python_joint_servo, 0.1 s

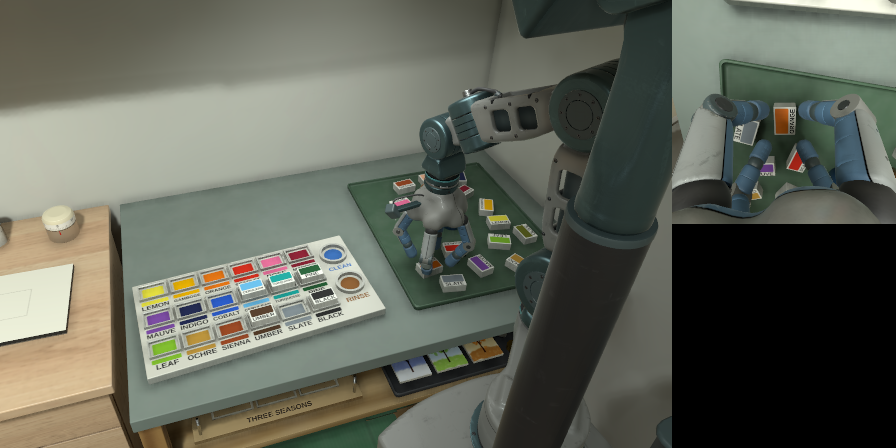R joints 47 -58 -2 131 0 51 53, 442 -70 50, 0 0 -100, 74 -68 0, 54, tips 0 -37 158, 37 0 158, 0 36 157, -36 0 158. Torso joints 529. Base. Camera -250 427 774, 72 -31 -62, -39 -92 0
arm.servo_j([0.820, -1.009, -0.029, 2.281, 0.000, 0.889, 0.931])
arm.gripper.move(0.054)
arm.move_thumb(0.000, -0.037, 0.158)
arm.move_index(0.037, 0.000, 0.158)
arm.move_middle(0.000, 0.036, 0.157)
arm.move_ring(-0.036, 0.000, 0.158)
torso.move(0.529)
base.move(0.000, 0.000, 0.000)

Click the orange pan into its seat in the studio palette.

arm.servo_j([0.818, -1.007, 0.005, 2.305, 0.000, 0.831, 0.922])
arm.move_thumb(0.000, -0.036, 0.157)
arm.move_middle(0.000, 0.037, 0.157)
